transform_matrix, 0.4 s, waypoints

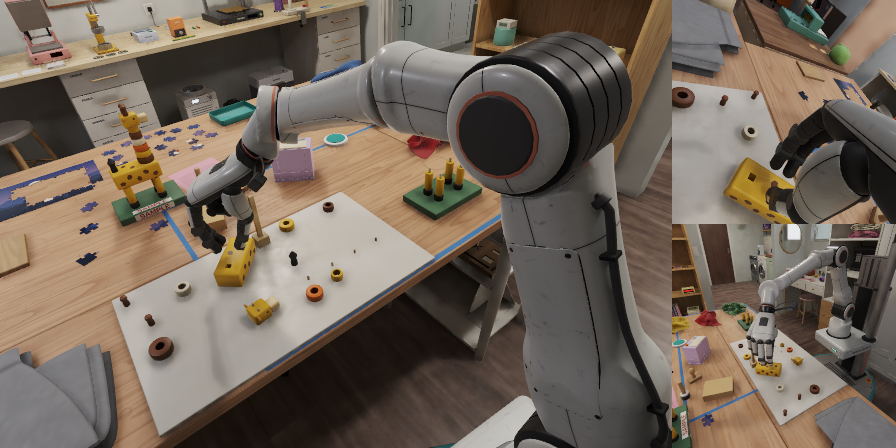R 668 207 88, 2 3 -100, 60 80 4, 22, tips 21 45 176, 34 88 178, 9 88 178, -14 57 94, -31 55 85. Base. Camera 36 286 586, 69 -36 -63, -50 -86 -7
matrix: -0.801 0.598 0.019 0.668 0.599 0.800 0.029 0.207 0.002 0.035 -0.999 0.088; gripper: 0.022; thumb: 0.021 0.045 0.176; index: 0.034 0.088 0.178; middle: 0.009 0.088 0.178; ring: -0.014 0.057 0.094; little: -0.031 0.055 0.085
base: 0.000 0.000 0.000

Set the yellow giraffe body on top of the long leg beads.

matrix: -0.801 0.599 0.020 0.667 0.599 0.800 0.029 0.207 0.002 0.035 -0.999 0.088; gripper: 0.057; thumb: 0.021 0.025 0.176; index: 0.034 0.108 0.178; middle: 0.009 0.108 0.178; little: -0.030 0.056 0.084
